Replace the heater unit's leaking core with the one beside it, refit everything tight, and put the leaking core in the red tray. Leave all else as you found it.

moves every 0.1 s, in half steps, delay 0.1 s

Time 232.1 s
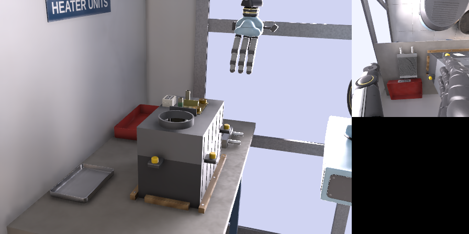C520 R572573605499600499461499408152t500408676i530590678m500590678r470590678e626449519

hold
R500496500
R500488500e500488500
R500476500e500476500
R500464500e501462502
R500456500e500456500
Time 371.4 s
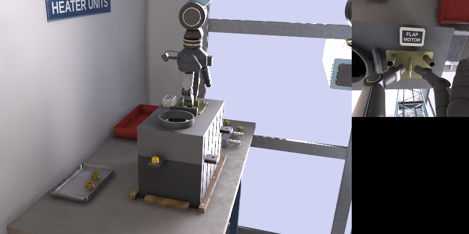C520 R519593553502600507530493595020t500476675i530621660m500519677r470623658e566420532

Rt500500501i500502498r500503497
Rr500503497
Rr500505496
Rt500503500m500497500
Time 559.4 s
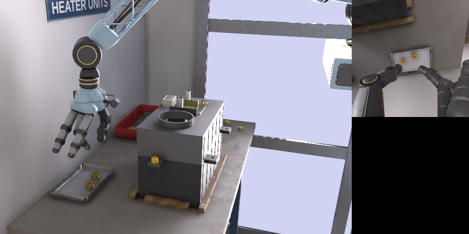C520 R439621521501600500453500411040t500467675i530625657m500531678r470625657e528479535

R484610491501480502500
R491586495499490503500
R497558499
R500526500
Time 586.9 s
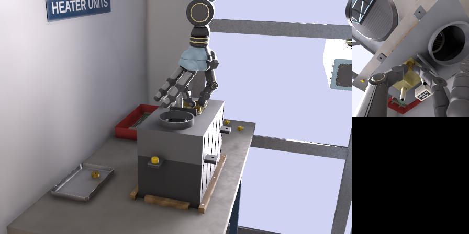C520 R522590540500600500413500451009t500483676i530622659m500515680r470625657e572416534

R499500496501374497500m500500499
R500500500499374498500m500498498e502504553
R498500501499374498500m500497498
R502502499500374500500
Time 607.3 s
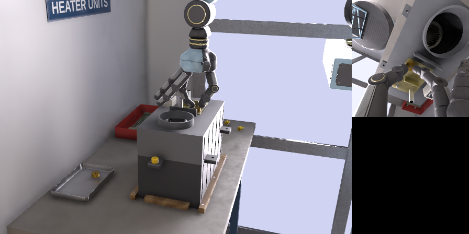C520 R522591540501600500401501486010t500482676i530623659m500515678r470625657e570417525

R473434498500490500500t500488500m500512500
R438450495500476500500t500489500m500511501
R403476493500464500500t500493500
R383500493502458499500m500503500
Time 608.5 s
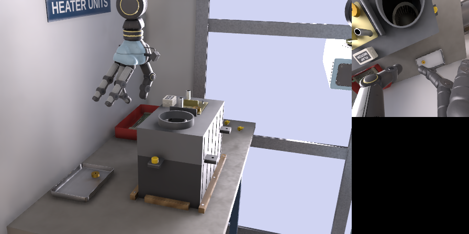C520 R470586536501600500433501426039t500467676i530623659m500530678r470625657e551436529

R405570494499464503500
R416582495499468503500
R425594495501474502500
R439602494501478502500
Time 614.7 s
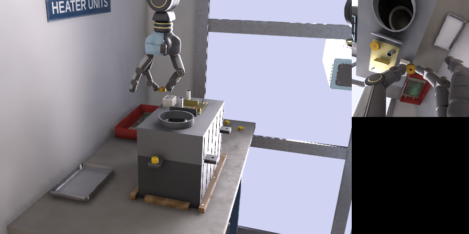C520 R497581552499600500400499508021t500478676i530595676m500522678r470595676e565421526

R609488532499570498500
R606496529499568498500
R599506527501562497500
R568516520501544497500
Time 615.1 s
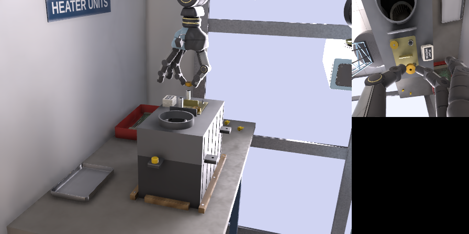C520 R519578558499600499416500555021t500478676i530595676m500522678r470595676e576413525

R537522511501524497500
R512516504
R504508500500502500500
hold
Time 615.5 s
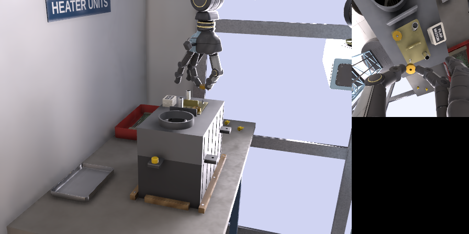C520 R529581561500600500430500572021t500478676i530595676m500522678r470595676e577413526

hold
hold
hold
R500512500
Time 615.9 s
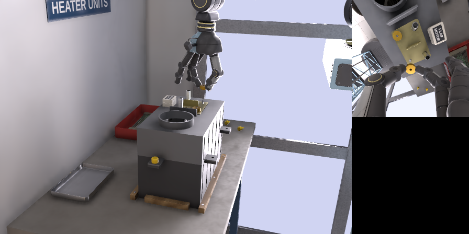C520 R529582561500600500430500572021t500478676i530595676m500522678r470595676e577413526

R500526500
R500538500
R500538500
R502534499
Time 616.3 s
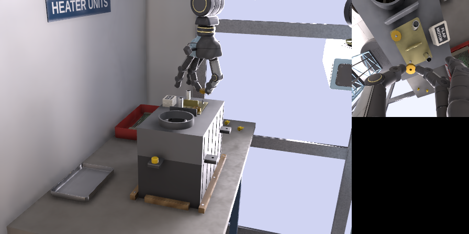C520 R529586561500600500430500572021t500478676i530595676m500522678r470595676e573415527

R502528499
R500524500
R500522500500502500500
R501516502500514500500
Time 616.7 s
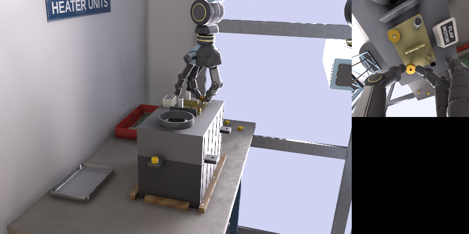C520 R529592561500600500430500572021t500478676i530595676m500522678r470595676e568419530

R501508502500528500500
R501508502500552500500
R500508500500574500500
R500506500500586500500e484516455
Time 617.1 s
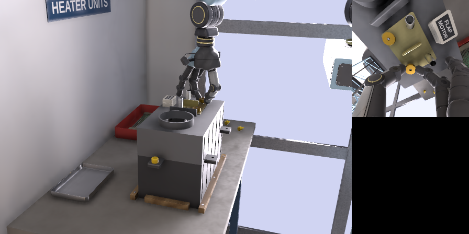C520 R529594561500600500445500584021t500477676i530595676m500521677r470595676e566420528

R500506500500582500500
R500506500500564500500
R502506499500542500500
R502506499500520500500
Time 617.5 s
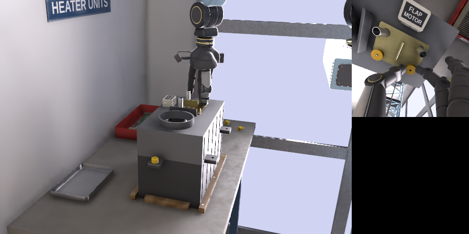C520 R529594561500600500496500600021t500477676i530595676m500521677r470595676e564423520

hold
hold
R502506499500500500500t500506499m500492498
Rt500502499m500497499
Rt500499500m500501500
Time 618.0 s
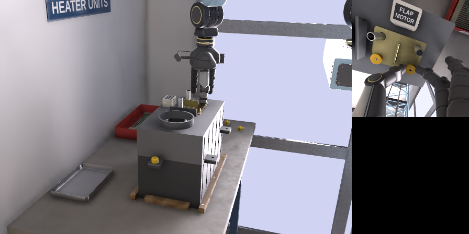C520 R529594561500600500505500600021t500477676i530595676m500521677r470595676e564423519

hold
Rt500499500
R500502500t500498500m500501500
Rt500496500m500503500
Rt500491500i500510495m500506500r500510495
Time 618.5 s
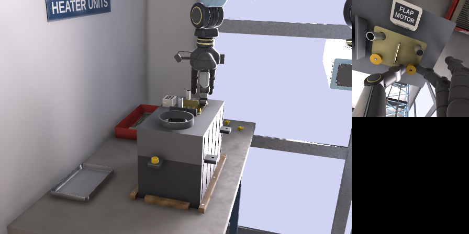C520 R529594561500600500505500600024t500476675i530595676m500524677r470595676e564423519

Rt500490501i500517491r500519490
Rt500490501i500517490m500503501r500520488
R500500500500498500500t500492501i500516489r500515490
R500496500500488500500t500493501i500513490r500510492
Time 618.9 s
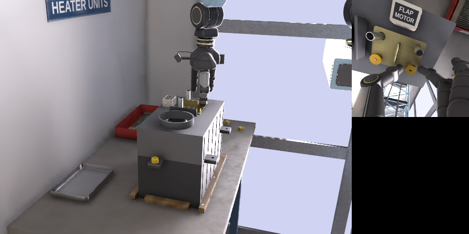C520 R529594561500600500505500600036t500469675i530609668m500529677r470613667e564423519

R500488500500472500500i500510493r500510491
R501476502502448499500t500500501i500506495r500505496
R501470504502428499500t500504500i500503498r500505496
R501476502500414500500
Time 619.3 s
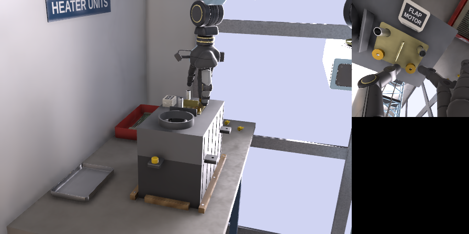C520 R529592561500600500486500599043t500463676i530623658m500529678r470621661e566421521

R501490502500414500500i500501499r500503497
R498498501499432498500t500502500e508492525
R500500500499456498500r500503497
R499500498500478500500
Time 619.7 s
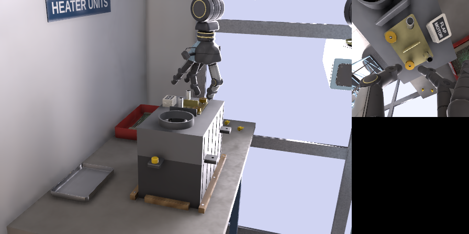C520 R529589562500600500435500576039t500467676i530624657m500529678r470622659e570417527

hold
hold
hold
Rt500502500m500498500r500503497
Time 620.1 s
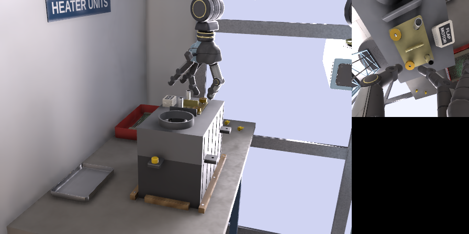C520 R529589561500600500428500569038t500468676i530625657m500529678r470622659e571417529

Rt500506500m500494500
Rt500509500m500491500
Rt500511500m500489500r500503497
Rt500505500m500499500
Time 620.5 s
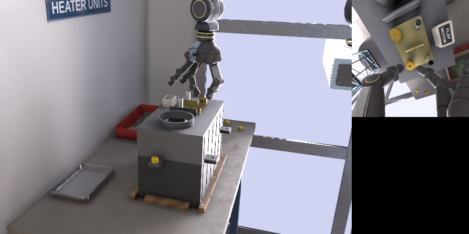C520 R529589561500600500428500569029t500473676i530625657m500524678r470622660e571417529

Rt500504499i500498502m500494498r500502498
Rt500502500i500501500m500498500r500504497
Rt500505500m500495500
Rt500501500m500501500
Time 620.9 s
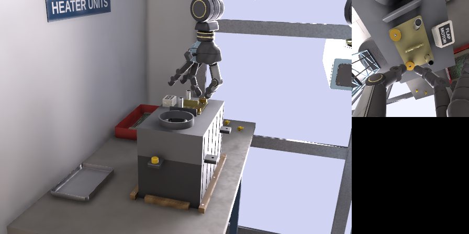C520 R529589561500600500428500569016t500479676i530624657m500518677r470621660e571417529

Rt500504499i500498501m500495498r500500499
Rt500501500i500500499m500499500r500501499
Rt500501500i500501499m500499500r500501500
Rt500504499i500502498m500496499r500497502
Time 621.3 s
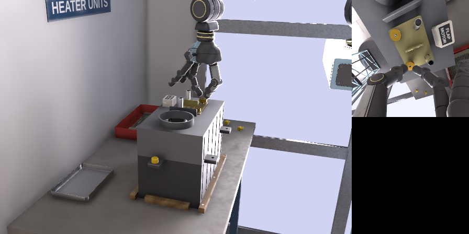C520 R529589561500600500428500569009t500482675i530621660m500515677r470623658e571417529

Rt500507498i500498502m500491497r500493506
Rt500507497i500494505m500490496r500490508
Rt500498501i500505495m500503502r500506495
Ri500505495r500507494
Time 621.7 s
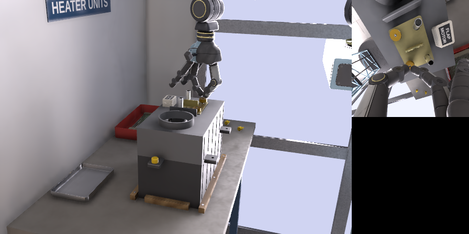C520 R529589561500600500428500569000t500487674i530618663m500508675r470615665e571417529

Ri500505496
Rt500498501i500503497r500505495
hold
R501502502i500505496
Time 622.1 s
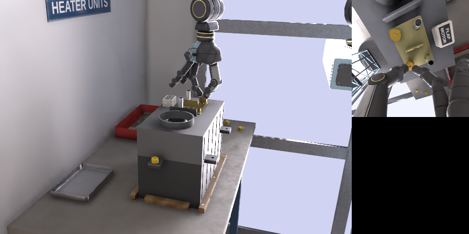C520 R529589561500600500428500569007t500484676i530619662m500514678r470622660e571417529

R501504502i500505496
R501506502
R500506500i500505496
hold
